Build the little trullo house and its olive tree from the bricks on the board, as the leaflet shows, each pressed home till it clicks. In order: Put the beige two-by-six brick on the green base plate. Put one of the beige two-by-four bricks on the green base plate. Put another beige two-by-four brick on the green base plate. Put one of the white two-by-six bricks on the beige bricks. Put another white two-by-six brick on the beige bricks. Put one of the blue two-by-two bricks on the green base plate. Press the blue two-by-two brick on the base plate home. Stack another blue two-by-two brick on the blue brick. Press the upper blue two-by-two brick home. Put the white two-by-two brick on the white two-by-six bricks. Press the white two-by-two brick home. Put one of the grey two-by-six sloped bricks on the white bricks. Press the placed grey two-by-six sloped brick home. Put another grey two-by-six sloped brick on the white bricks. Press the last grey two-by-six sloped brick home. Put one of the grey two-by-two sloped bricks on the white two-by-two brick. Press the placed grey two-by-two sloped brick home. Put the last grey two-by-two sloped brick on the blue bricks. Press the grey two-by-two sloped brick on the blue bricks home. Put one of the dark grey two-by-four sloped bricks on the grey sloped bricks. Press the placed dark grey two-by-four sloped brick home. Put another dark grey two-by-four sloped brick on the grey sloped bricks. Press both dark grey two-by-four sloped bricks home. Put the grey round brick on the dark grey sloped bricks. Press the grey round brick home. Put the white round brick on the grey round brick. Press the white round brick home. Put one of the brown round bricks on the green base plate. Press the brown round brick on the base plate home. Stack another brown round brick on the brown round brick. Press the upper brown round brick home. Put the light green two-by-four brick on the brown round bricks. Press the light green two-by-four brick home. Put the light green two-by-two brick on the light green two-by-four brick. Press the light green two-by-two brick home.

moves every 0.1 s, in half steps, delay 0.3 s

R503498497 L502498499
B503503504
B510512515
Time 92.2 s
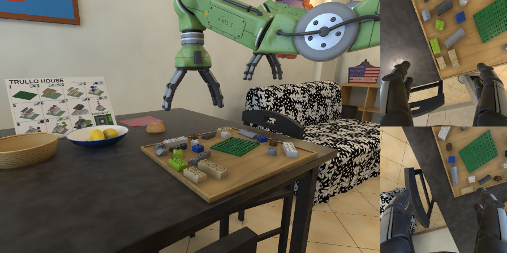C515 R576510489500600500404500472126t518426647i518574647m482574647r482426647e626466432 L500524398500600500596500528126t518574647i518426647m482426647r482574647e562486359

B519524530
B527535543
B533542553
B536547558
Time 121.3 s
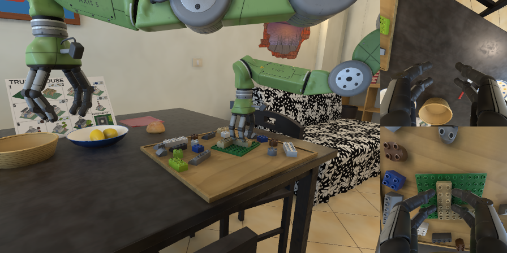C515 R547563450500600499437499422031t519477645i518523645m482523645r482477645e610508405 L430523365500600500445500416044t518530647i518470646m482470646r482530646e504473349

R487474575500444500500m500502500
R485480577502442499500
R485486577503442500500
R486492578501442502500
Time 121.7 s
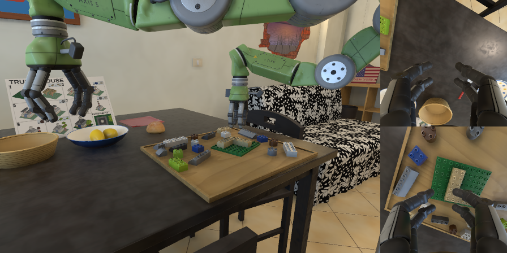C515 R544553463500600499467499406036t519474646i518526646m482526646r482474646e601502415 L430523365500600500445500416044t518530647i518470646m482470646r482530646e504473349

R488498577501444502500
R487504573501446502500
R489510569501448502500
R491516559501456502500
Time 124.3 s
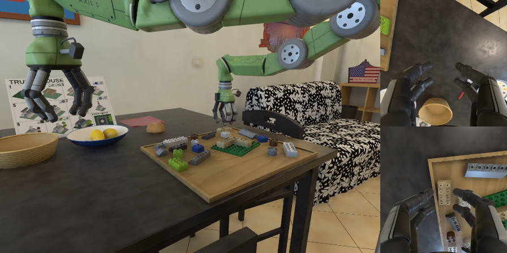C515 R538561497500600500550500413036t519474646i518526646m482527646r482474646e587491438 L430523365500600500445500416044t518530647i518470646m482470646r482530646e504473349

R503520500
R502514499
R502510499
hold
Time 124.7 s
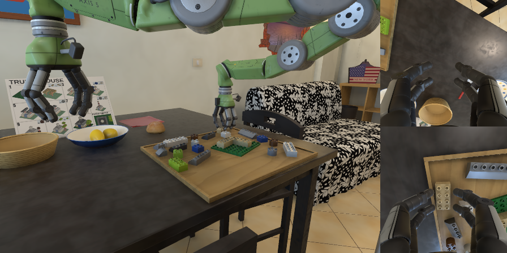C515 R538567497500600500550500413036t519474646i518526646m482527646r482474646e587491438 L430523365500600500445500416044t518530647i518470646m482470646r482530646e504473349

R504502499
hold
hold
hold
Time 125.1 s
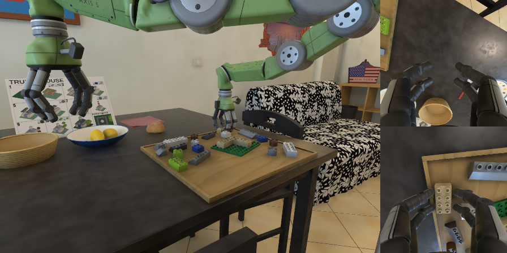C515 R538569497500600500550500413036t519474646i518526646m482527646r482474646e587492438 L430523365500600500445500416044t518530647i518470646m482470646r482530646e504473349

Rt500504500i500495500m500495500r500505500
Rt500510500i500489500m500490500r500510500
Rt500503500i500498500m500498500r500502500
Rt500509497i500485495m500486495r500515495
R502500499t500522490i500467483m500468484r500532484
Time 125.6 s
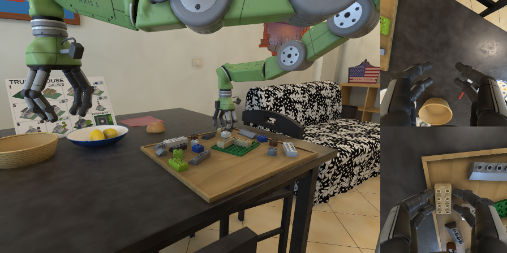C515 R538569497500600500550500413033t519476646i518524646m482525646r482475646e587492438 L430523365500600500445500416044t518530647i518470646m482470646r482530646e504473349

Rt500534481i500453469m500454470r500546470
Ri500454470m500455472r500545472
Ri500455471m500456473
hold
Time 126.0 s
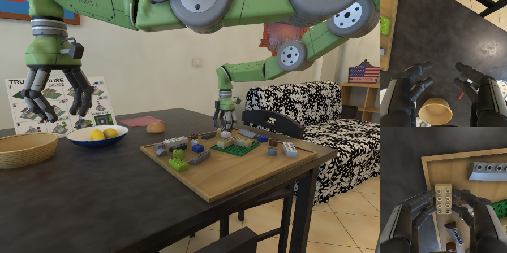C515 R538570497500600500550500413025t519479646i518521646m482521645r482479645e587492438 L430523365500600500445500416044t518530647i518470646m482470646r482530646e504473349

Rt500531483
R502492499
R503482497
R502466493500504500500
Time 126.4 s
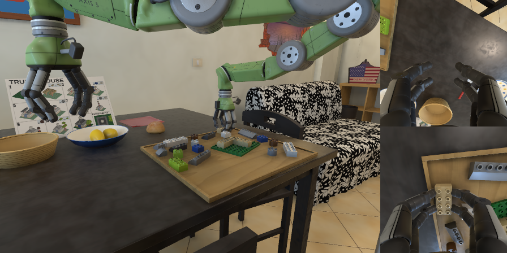C515 R538570497500600500550500413024t519480645i518521645m482520645r482480645e587492438 L430523365500600500445500416044t518530647i518470646m482470646r482530646e504473349

R503452485500510500500
R503444466500520500500
R503446443500532500500
R502452426498542501500
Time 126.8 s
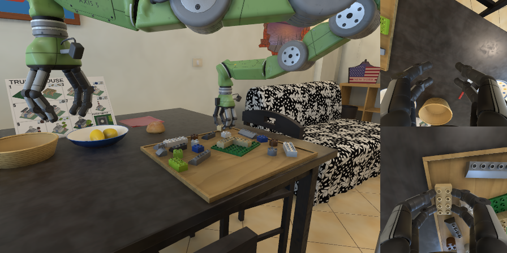C515 R538563495500600500547500412024t519480645i518521645m482520645r482480645e588492436 L430523365500600500445500416044t518530647i518470646m482470646r482530646e504473349

R501462419497548500500
R500472415499550498500
R500478415499550498500
R502484413497552500500e522508454 Le498502501
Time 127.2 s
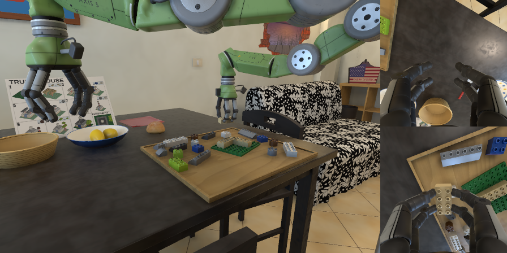C515 R538554484499600501525501403024t519480645i518521645m482520645r482480645e591495429 L430523365500600500445500416044t518530647i518470646m482470646r482530646e504473349

R502490413497552500500
R502496413497552500500
R502502413499552498500
R500506415499550498500
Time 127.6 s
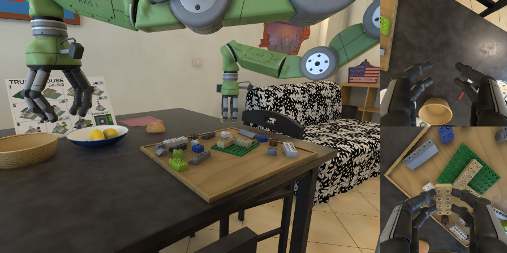C515 R538549466499600501489501401024t519480645i518521645m482520645r482480645e596498418 L430523365500600500445500416044t518530647i518470646m482470646r482530646e504473349

R501512419498546501500
R503518431498540501500
R503524443497534500500
R501528460497524500500
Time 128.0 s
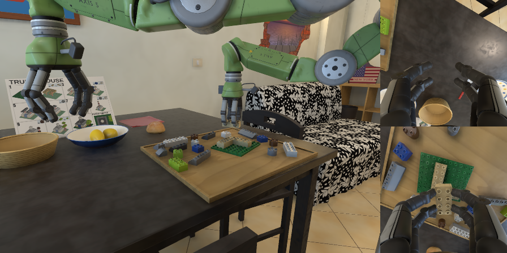C515 R537550446500600501450501413024t519480645i518521645m482520645r482480645e603502408 L430523365500600500445500416044t518530647i518470646m482470646r482530646e504474349

R502530477498514501500
R502526490
R503518497
R502512499
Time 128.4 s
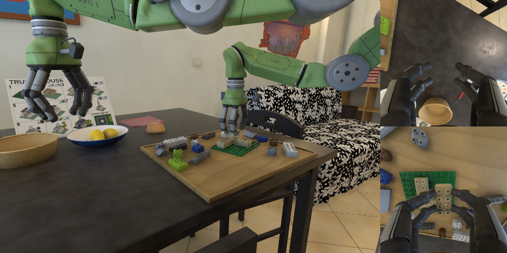C515 R537556437500600500435500424024t519480645i518521645m482520645r482480645e605505405 L430523365500600500445500416044t518530647i518470646m482470646r482530646e504474349

R503508500
R503506500
hold
R502502499
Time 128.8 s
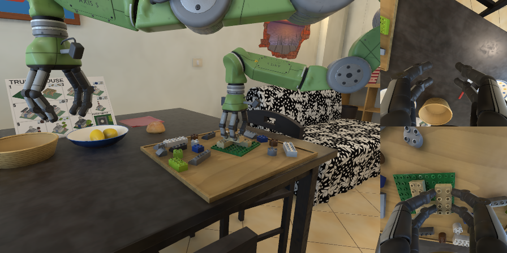C515 R537559437500600500434500425024t519480645i518521645m482520645r482480645e606506404 L430523365500600500445500416044t518530647i518470646m482470646r482530646e504474349

hold
hold
hold
R506506498499500498500
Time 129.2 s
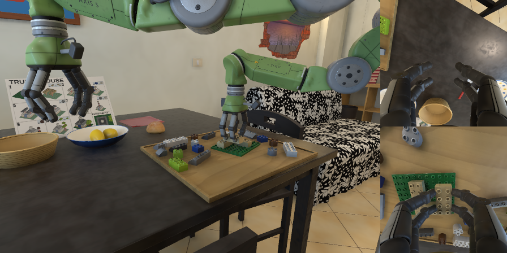C515 R537560437500600500434500425024t519480645i518521645m482520645r482480645e607506404 L430523365500600500445500416044t518530647i518470646m482470646r482530646e504474349

R509514498
R507516499500498497500
R504516499
R502514499500500500500
R502512499
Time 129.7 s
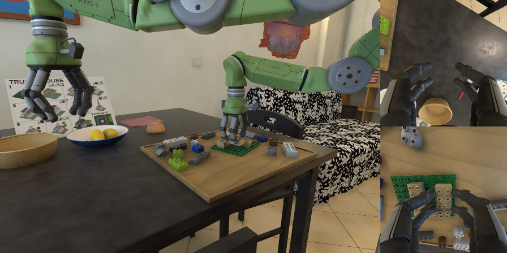C515 R538563436501600499435500424024t519480645i518521645m482520645r482480645e607507404 L430523365500600500445500416044t518530647i518470646m482470646r482530646e504474349

R503510500
R503510500
hold
hold
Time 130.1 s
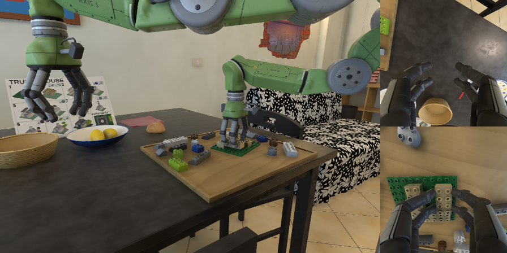C515 R538565436502600499435500424024t519480645i518521645m482520645r482480645e607507404 L430523365500600500445500416044t518530647i518470646m482470646r482530646e504474349

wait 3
R501500502
hold
R501500502
hold
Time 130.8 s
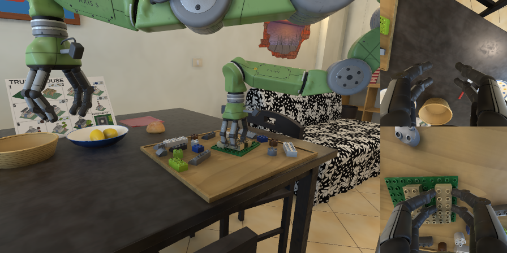C515 R538566436501600499435500424024t519480645i518521645m482520645r482480645e607507404 L430523365500600500445500416044t518530647i518470646m482470646r482530646e504474349

R502502499
R502506499
R502506499
R503506500
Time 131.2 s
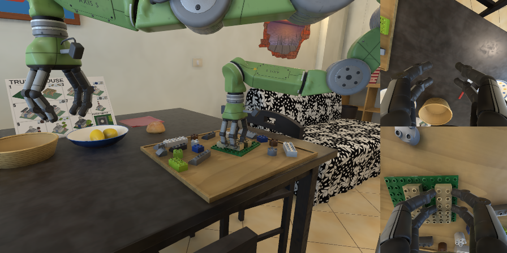C515 R537567437501600499435500424024t519480645i518521645m482520645r482480645e607507404 L430523365500600500445500416044t518530647i518470646m482470646r482530646e504474349

R503512500
R503520500
R503528500
R503534500
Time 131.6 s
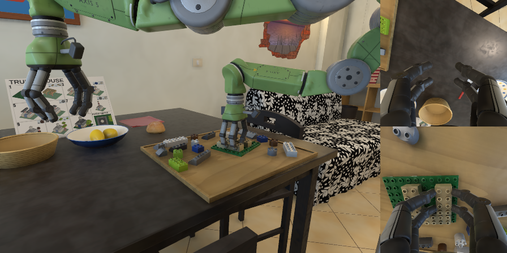C515 R537568437501600499435500424024t519480645i518521645m482520645r482480645e606507404 L430523365500600501445500416044t518530647i518470646m482470646r482530646e504474349

hold
hold
R504520499
R504514499
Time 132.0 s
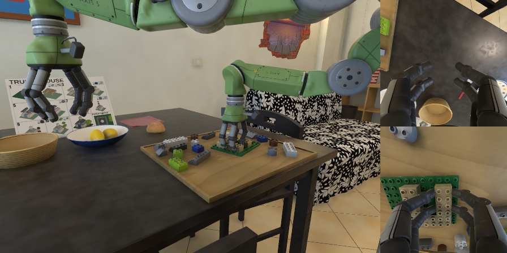C515 R537569437500600500435500424024t519480644i518520645m482520644r482480645e606508404 L430523365500600501445500416044t518530647i518470646m482470646r482530646e504474350

R504510499
R504508499
hold
hold
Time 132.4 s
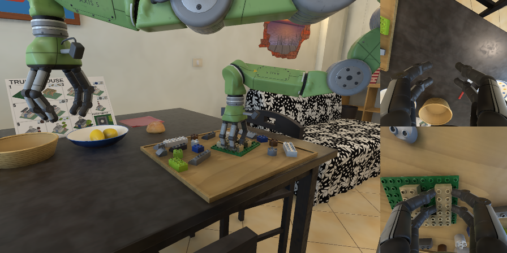C515 R537569437501600500435500424024t519480645i518520645m482520644r482480645e606508404 L430523365500600501445500416044t518530647i518470646m482470646r482530646e504474349

R503504500t500517494i500475490m500475490r500525490
R503502500t501500500i500499500m500499500r500501500
R503500500t500499500i500501500m500501500r500499500
R504500499t500499500i500501500m500501500r500499500
R504500499t500499500i500501500m500501500r500499500
R503496500t500498500i500501500m500501500r500498500
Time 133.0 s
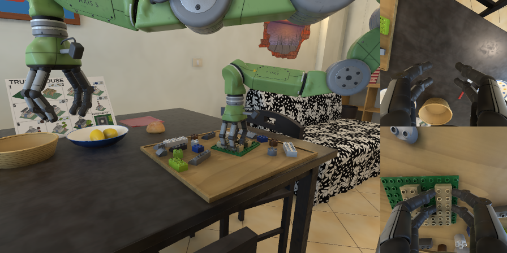C515 R537568437501600499435500424028t519478645i518522645m482522645r482478645e606508404 L429523365500600500445500416044t518530647i518470646m482470646r482530646e504474350

R503486500t500493500i500506500m500506500r500494500
R504474499t499493501i500507501m500507501r500493501
R512460498500506500500
R523448499500514500500m500503501
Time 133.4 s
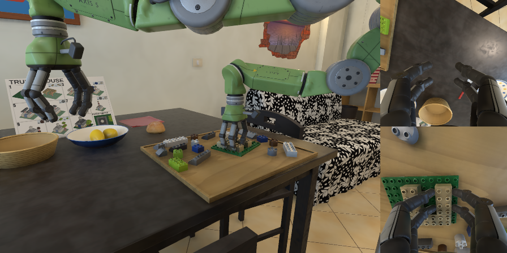C515 R537568437501600499435500424031t519476645i518524646m482524645r482476645e607508404 L430523365500600500445500416044t518530647i518470646m482470646r482530646e504474349

R544448497500528500500
R564454496500540500500
R579464495500548500500
R584472496500552500500
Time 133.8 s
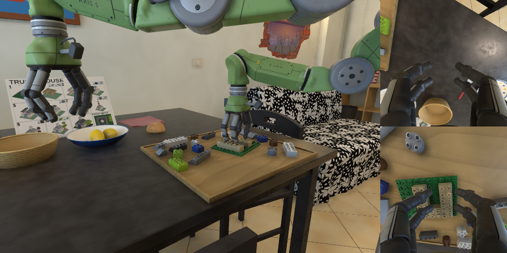C515 R541559437501600499430500429044t518470646i518530646m482530646r482470646e608507404 L430523365500600500445500416044t518530647i518470646m482470646r482530646e504474349

R586482494502554499500
R584488496500554497500
R587496496499554498500
R587500496500554500500
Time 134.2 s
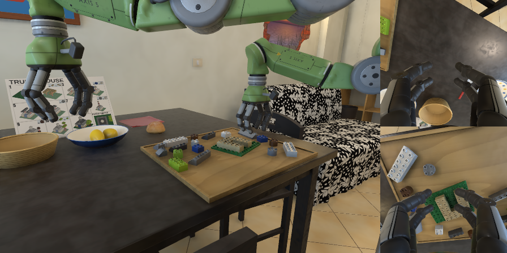C515 R557551436499600500409499457044t518470646i518530646m482530646r482470646e620506398 L430523365500600501445500416044t518530647i518470646m482470646r482530646e504474349

R581508495502552499500
R576514495500548497500
R566520495500540497500
R552524497502532499500
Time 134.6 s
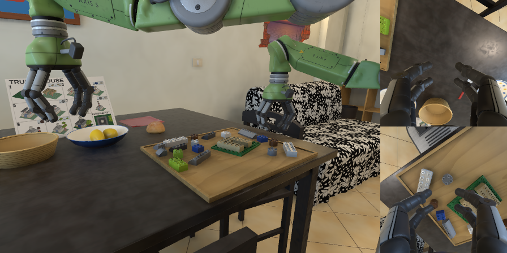C515 R576551435499600500400499500044t518470646i518530646m482530646r482470646e634506386 L430523365500600501445500416044t518530647i518470646m482470646r482530646e504474349

R534530498500520500500
R518530500500510500500
R508522501
R503516500
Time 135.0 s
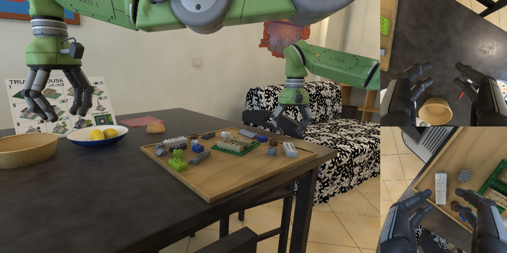C515 R587556434500600500403500523044t518470646i518530646m482530646r482470646e639505378 L430523365500600501445500416044t518530647i518470646m482470646r482530646e504474350

R502510499
R502506499
R502504499
hold
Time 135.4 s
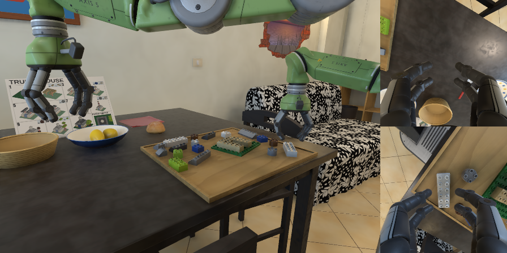C515 R587560434500600500403500525044t518470646i518530646m482530646r482470646e639505377 L430523365500600500445500416044t518530647i518470646m482470646r482530646e504474349

hold
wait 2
R503510500500502500500
R503518500
R503526500
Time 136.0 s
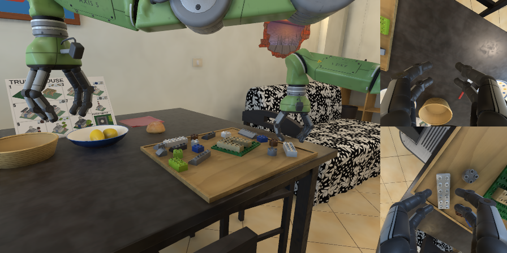C515 R587560434500600500403500525044t518470646i518530646m482530646r482470646e639506377 L430523365500600500445500416044t518530647i518470646m482470646r482530646e504474349

R502528499
R502526499
R502522499
R503514500
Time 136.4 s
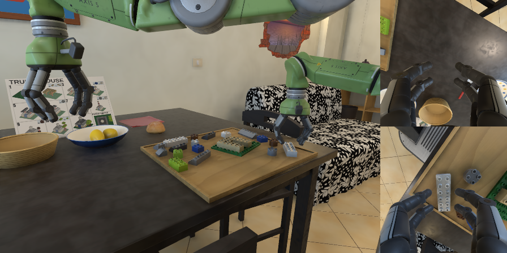C515 R588565434500600500403500526044t518470646i518530646m482530646r482470646e639506377 L430523365500600500445500416044t518530647i518470646m482470646r482530646e504474349

R503510500
R502506499
hold
hold
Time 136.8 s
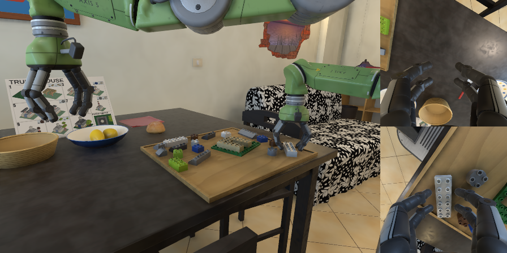C515 R588569434500600500403500526044t518470646i518530646m482530646r482470646e639507377 L430523365500600500445500416044t518530647i518470646m482470646r482530646e504474349

hold
Rt500505500i500495500m500495500r500505500
Rt500510500i500489500m500489500r500511500
Rt500511500i500488500m500489500r500511500
Rt500510500i500489500m500489500r500511500
Rt500508497i500487495m500487495r500513495
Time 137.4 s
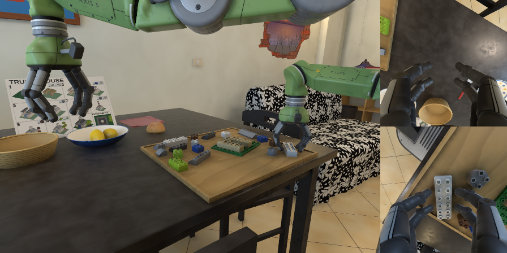C515 R587569434500600500403500526040t518472646i518528646m482528646r482472646e640507377 L430523365500600500445500416044t518530647i518470646m482470646r482530646e504474349

Rt500522490i500468484m500469485r500531485
Rt500533481i500454469m500454470r500546470
Rt500534481i500454470m500455470r500546470
Rt500533481m500455471
Rr500545471
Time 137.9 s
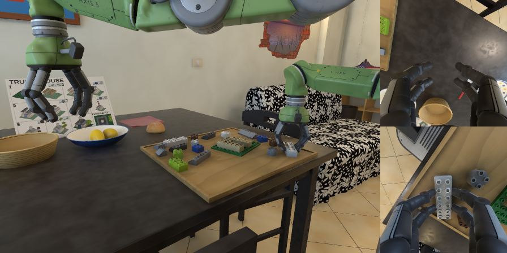C515 R588569434500600500403500526026t518479646i518521646m482521646r482479646e640507377 L430523365500600500445500416044t518530647i518470646m482470646r482530646e504474349

Rt500532482
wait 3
R503494500
R502484499
R496470501500496500500
R488456505500490500500
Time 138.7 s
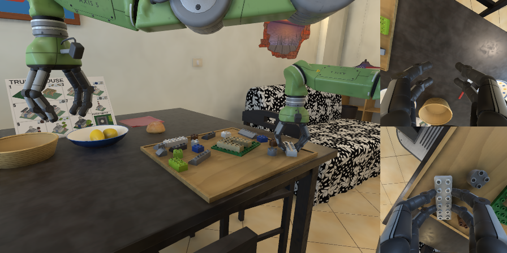C515 R587569434500600500403500526024t518480645i518521646m482520645r482480645e639507377 L430523365500600500445500416044t518530647i518470646m482470646r482530646e504474349

R473448512500478500500
R456448518500466500500
R439456524500456500500
R432466527500450500500
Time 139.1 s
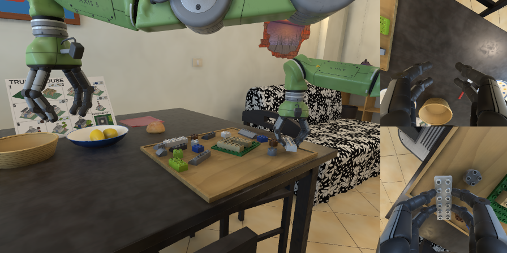C515 R586564434500600500403500522024t518480645i518521646m482520645r482480645e639506378 L430523365500600500445500416044t518530647i518470646m482470646r482530646e504474350

R432474527499448498500
R432480527500448500500
R432486527500448500500
R432492527498446501500
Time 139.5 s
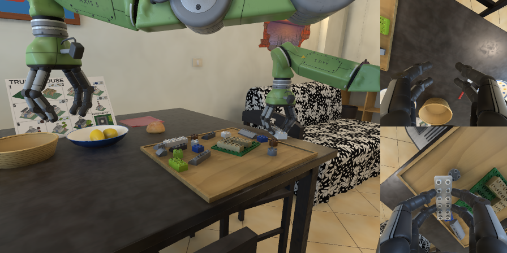C515 R574554439500600501400500492024t518480645i518521646m482520645r482480645e631507389 L430523365500600500445500416044t518530647i518470646m482470646r482530646e504474350

R435498528498448501500
R439504527501452502500
R445510522501458502500
R454516517500464503500
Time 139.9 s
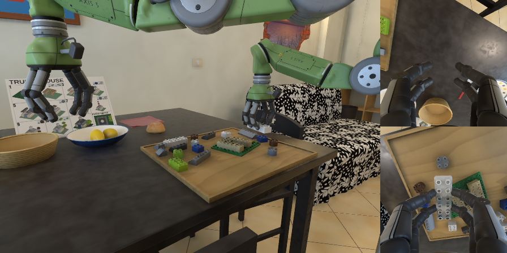C515 R558552446501600500413500451024t518480645i518521646m482520645r482480645e615506402 L430523365500600500445500416044t518530647i518470646m482470646r482530646e504474349

R469522513500474503500
R484526508501486502500
R495524504501494502500
R500518500
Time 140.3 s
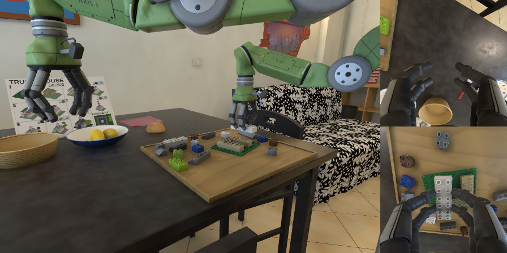C515 R546554451501600500431500428024t518480645i518521646m482520645r482480645e607505407 L429523365500600500445500416044t518530647i518470646m482470646r482530646e504474349

R503510500
R503508497
R504506499
R503504500
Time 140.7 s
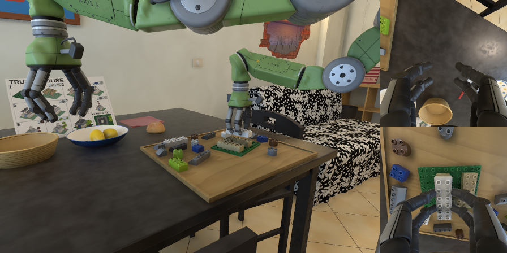C515 R545559452500600500434500425024t518480645i518521646m482520645r482480645e607506407 L430523365500600500445500416044t518530647i518470646m482470646r482530646e504474349

hold
hold
hold
R502500499
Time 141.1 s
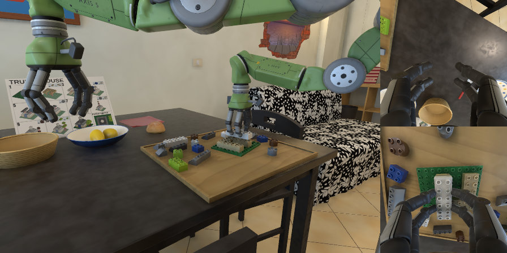C515 R545560451500600500434500425024t518480645i518521646m482520645r482480645e607507407 L430523365500600500445500416044t518530647i518470646m482470646r482530646e504474349

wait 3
R503502500500498500500
R504506499
R504508499499498498500
R503506500
R503504500
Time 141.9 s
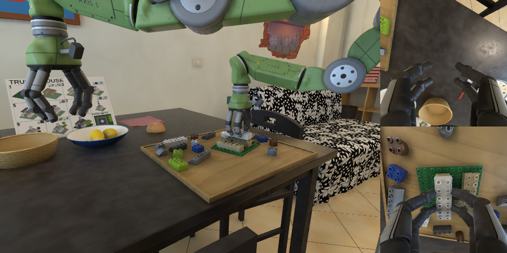C515 R545561452500600500435500424024t518480645i518521646m482520645r482480645e607507407 L430523365500600500445500416044t518530647i518470646m482470646r482530646e504474349

R502504499
R502504499
R502508499
R503516500
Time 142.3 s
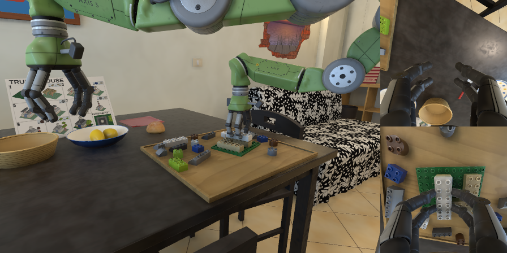C515 R545562452501600499435500424024t518480645i518521646m482520645r482480645e607507407 L430523365500600500445500416044t518530647i518470646m482470646r482530646e504474349

R503526500
R503534500500500500500
R503542500
R504538499
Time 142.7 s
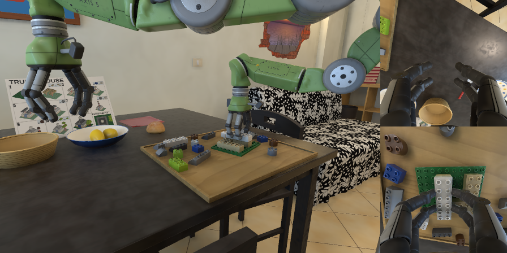C515 R545563451500600500435500424024t518480645i518520646m482520645r482480645e607507407 L430523365500600501445500416044t518530647i518470646m482470646r482530646e504474349

R504536499
R504528499
R504518499
R504512499
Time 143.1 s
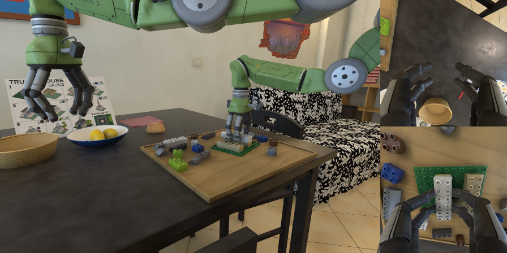C515 R545564451499600501435500424024t518480645i518520645m482520645r482479645e607507407 L430523364500600501445500416044t518530647i518470646m482470646r482530646e504474350

R504510499
hold
R503508500
hold
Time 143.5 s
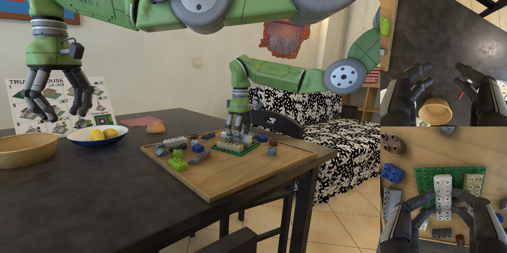C515 R545564451500600500435500424024t518480645i518520645m482520645r482479645e607507407 L430523365500600501445500416044t518530647i518470646m482470646r482530646e504474350

hold
R503506500t500525488i500464481m500465481r500536481 L508502509500506500500
R503502500t500509497i500486496m500487496r500514496 L512506518500512500500
Rt500499500i500500501m500500501r500500501 L521510532500520500500e510514510
